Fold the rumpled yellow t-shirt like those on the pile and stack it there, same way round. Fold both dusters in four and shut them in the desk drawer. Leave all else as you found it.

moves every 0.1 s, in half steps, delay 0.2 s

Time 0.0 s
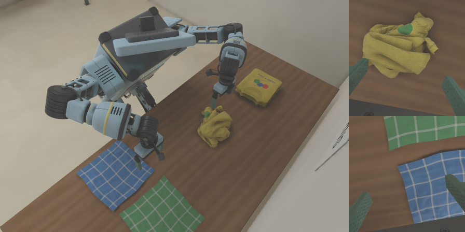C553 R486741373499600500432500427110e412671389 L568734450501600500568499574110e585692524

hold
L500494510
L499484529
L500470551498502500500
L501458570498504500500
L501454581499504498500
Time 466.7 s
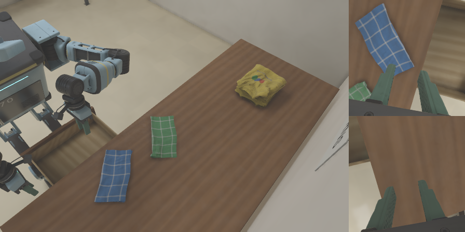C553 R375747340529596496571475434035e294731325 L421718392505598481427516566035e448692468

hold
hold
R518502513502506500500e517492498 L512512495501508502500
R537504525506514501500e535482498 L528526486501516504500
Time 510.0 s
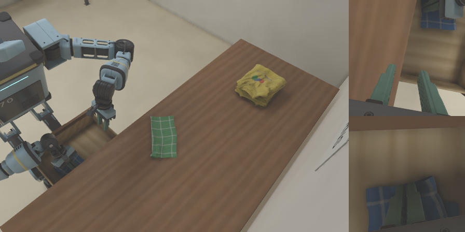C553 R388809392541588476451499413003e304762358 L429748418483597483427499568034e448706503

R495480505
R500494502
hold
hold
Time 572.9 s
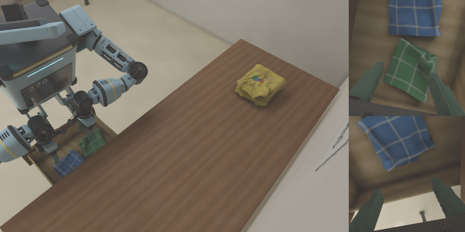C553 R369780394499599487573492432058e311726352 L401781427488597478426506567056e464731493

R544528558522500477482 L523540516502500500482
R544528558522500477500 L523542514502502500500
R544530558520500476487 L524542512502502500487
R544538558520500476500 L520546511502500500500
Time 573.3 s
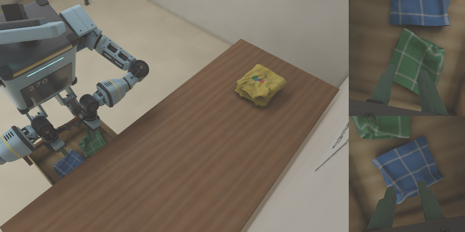C553 R379786407516599504572491431024e311733355 L406789430488597480426505567024e465733499

R544544558520500476494 L518550509502500500494
R542550556520502476500 L515556506
R540552555520502476495 L513556505500500500495
R532546545515502479500e494532525 L509546504
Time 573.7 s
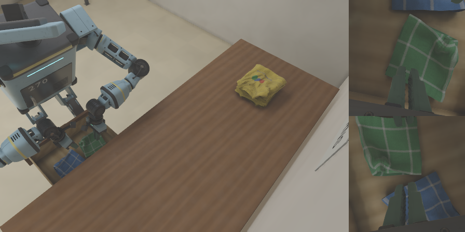C553 R389796421535592520569489429004e311743362 L411801432487597481427503568005e464737504

R523532532512500486500e498522518 L508532502
R511518515506500493500e498512510 L504516501
hold
L500500500
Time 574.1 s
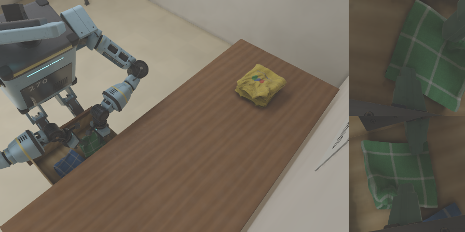C553 R395803428544585527568488427000e310748366 L413809433487597481427503568000e463739505

hold
R500500500
R500504502 L500504500e503496497
R501508502 L500506500
R501510504 L500506500
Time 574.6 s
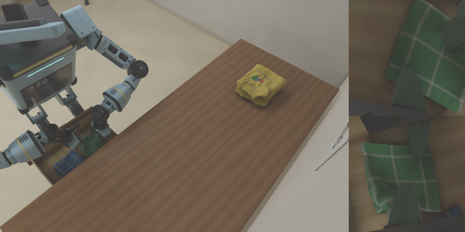C553 R395804429545585527567488427000e310748366 L413809433487597481427503568000e463739505

R501510504502500500500 L498508500
R499512504 L498508500
R500512502 L500506500
R501510502 L500506500
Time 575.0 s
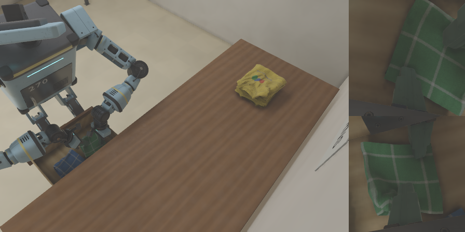C553 R395806429545585528567489427000e310749367 L413811433487597481427503568000e462739505

R501510504500498500500 L500508500
R499510504 L500508500
R500512502 L500508500
R501512504 L500506500
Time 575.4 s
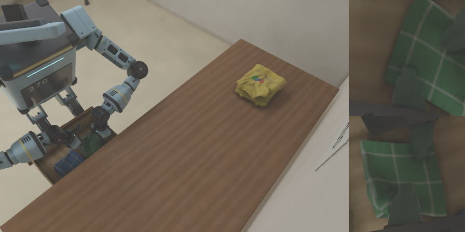C553 R395808430544585528568489428000e310750368 L413812433487597481427503568000e462740505

R501510504501500502500 L500506500
R500506502 L500506500
R500498500500500500500 L500500500
hold
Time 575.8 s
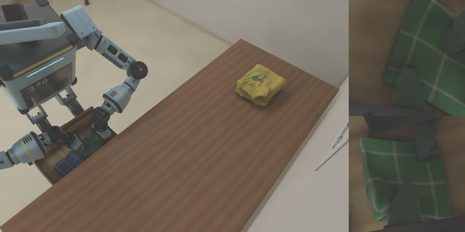C553 R395811431544585529568490428000e311751369 L413813433487597481427503568000e462740505

hold
hold
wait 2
R496504499500500502500
R492506500499498504500 L500502500
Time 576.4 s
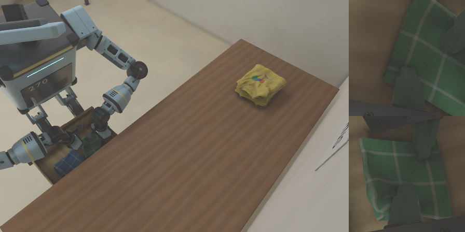C553 R395810431544585529568489428000e311751369 L413813433487597481427503568000e462740505

R483506502500496510500
R477506503499496514500
R474506504498496516500
R474504504496494516500
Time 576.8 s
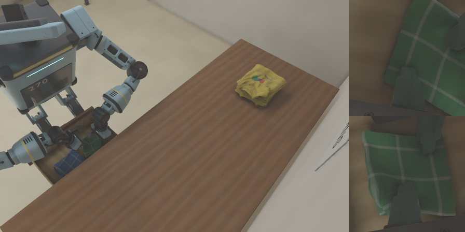C553 R391812431537588529570494429000e311750368 L413813433487597481427503568000e462740505

R472502504496494516500
R470502503496496516500
R469504501494498515500
R469504501494498515500
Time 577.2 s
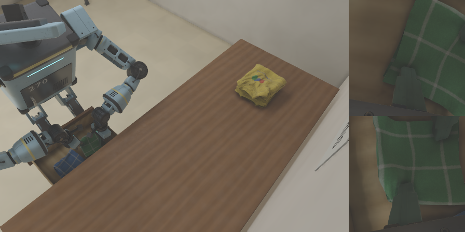C553 R385812432526593528573500432000e313749367 L413813433487597481427503568000e462740505

R468502503494498515500
R468502503495498513500
R473502502495498511500
R480502499496500507500
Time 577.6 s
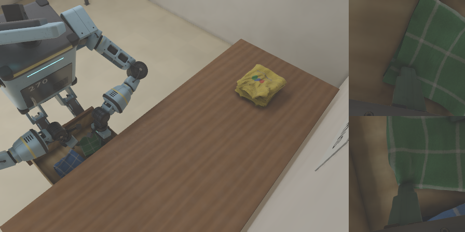C553 R378813432514596523574505433000e314749367 L413813433487597481427503568000e462740505

R492500500499500504500
R498500500
hold
hold
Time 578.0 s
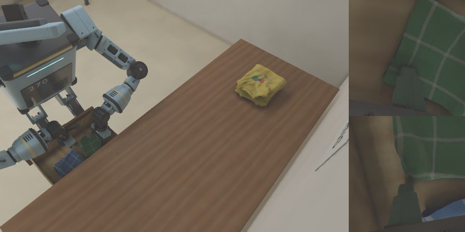C553 R376813432511597523574507433000e314749367 L413813433487597481427503568000e462740505

hold
R500482498 L500486500
R499462494 L498468501498498500510
R499452479498500501500 L496448501498498500508
R499454463495502503500 L492438500500500500525
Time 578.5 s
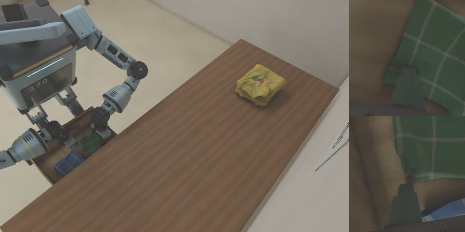C553 R376810432512597523574507433000e314748366 L413811433487597481426503568000e463739505

R500468440493504504500 L486436497498500500500
R502486424490504506500 L483440494496500499531
R503502420488504505500 L477440492496500499500
R505512421486506505500e493472480 L476436488494500501529
